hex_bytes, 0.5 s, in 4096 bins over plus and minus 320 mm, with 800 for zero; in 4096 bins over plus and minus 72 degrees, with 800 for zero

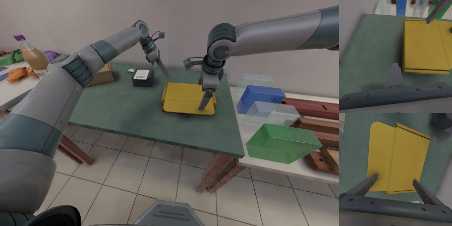R 149 344 451, 3 94 35, 9 -35 93, 128. L -8 358 654, 51 86 0, 6 -4 -100, 0. Base. Head 6 46. Camera 469, 0 72 69, 100 0 0

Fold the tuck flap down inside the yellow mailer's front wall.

7FB7F98AC7A87F97FC000A1284EA367C7816890FFD800800800800800
